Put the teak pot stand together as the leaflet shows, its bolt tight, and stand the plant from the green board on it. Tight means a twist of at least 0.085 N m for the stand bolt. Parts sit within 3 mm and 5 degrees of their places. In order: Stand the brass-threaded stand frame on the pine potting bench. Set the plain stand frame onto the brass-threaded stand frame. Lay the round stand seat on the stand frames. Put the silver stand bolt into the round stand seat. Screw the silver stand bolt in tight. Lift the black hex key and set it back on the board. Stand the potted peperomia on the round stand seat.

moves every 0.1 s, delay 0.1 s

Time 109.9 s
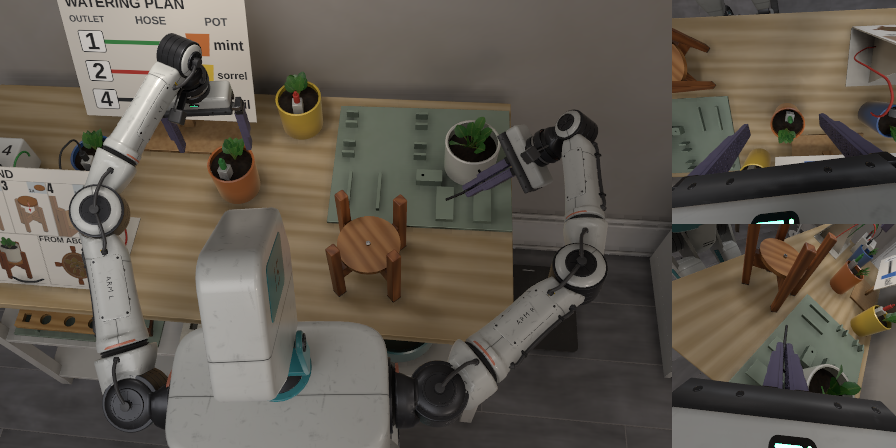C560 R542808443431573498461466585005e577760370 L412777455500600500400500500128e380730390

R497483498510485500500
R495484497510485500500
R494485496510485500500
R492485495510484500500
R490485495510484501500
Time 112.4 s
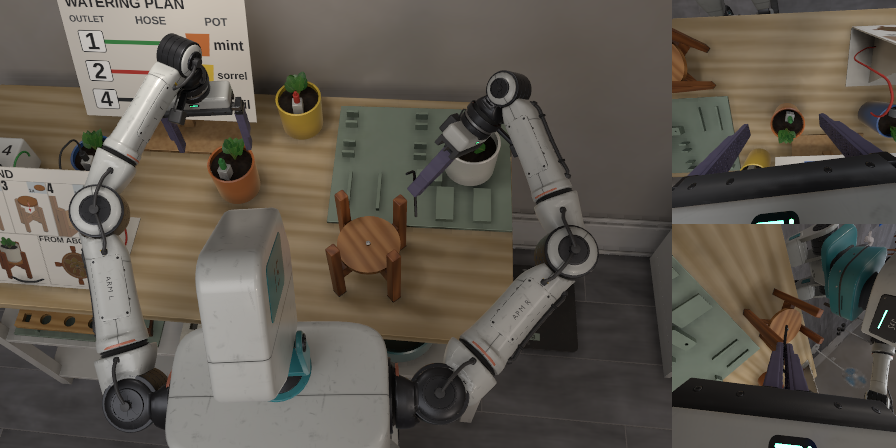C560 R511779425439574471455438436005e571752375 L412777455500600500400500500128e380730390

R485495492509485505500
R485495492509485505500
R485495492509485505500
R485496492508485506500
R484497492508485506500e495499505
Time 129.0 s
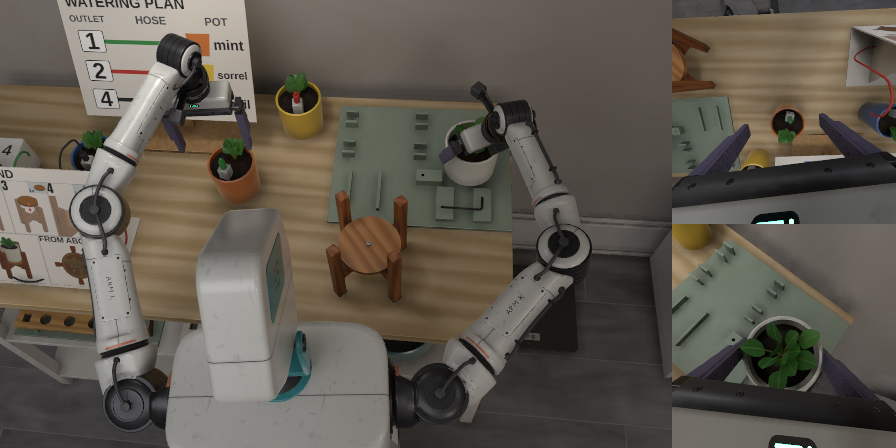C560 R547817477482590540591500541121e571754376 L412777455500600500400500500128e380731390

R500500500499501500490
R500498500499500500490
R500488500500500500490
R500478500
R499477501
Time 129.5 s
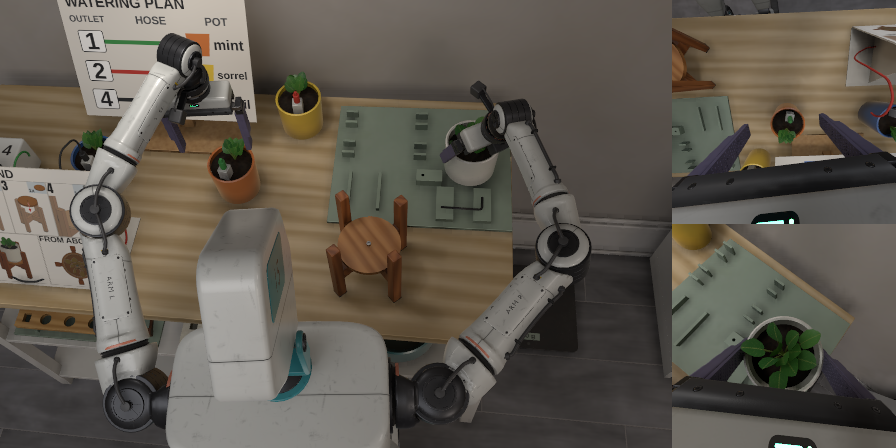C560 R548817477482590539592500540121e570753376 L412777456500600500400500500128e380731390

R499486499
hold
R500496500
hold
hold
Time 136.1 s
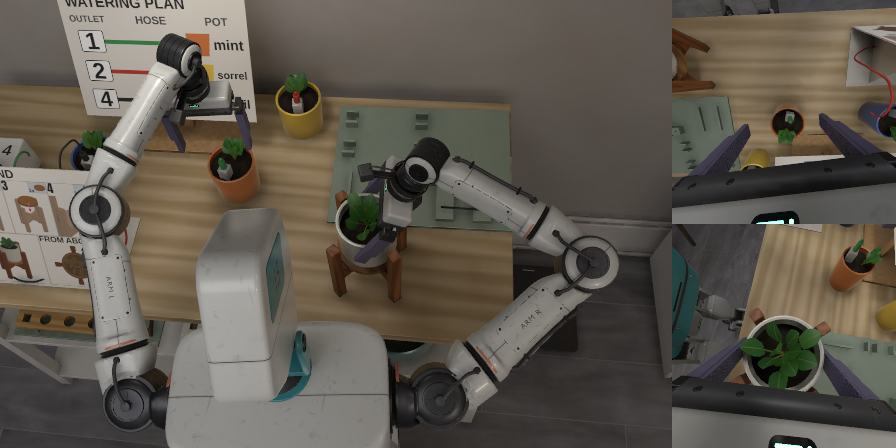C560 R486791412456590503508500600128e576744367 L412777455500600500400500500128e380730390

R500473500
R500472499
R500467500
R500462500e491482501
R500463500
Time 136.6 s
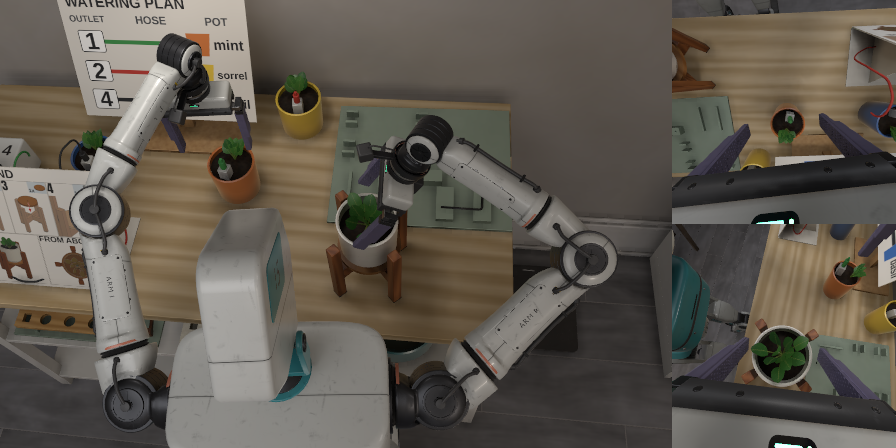C560 R486774412456590503508500600128e574739367 L412777455500600500400500500128e380730390

R500469500
R500483500
hold
R500500501
hold
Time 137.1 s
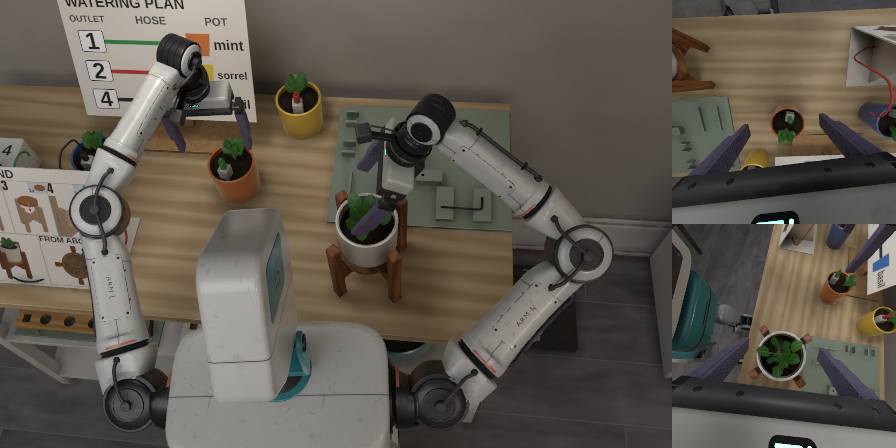C560 R486763412456590503508500600128e570733367 L412777455500600500400500500128e380731390

R500500500
hold
hold
hold
hold
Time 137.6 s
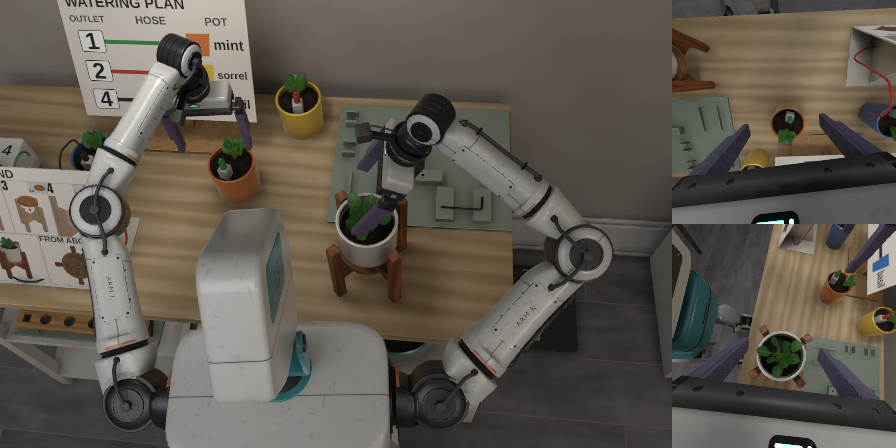C560 R486763412456590503508500600128e570733368 L412777455500600500400500500128e380730390

hold
hold
hold
hold
hold
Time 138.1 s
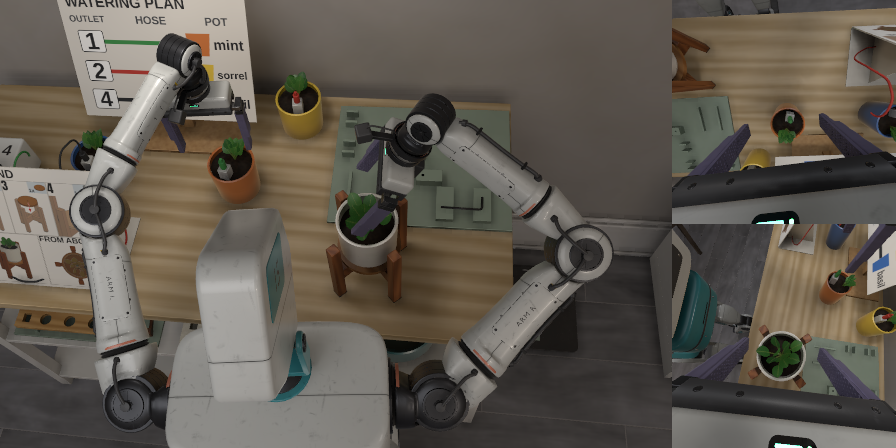C560 R486763412456590503508500600128e570733368 L412777455500600500400500500128e380731390

done
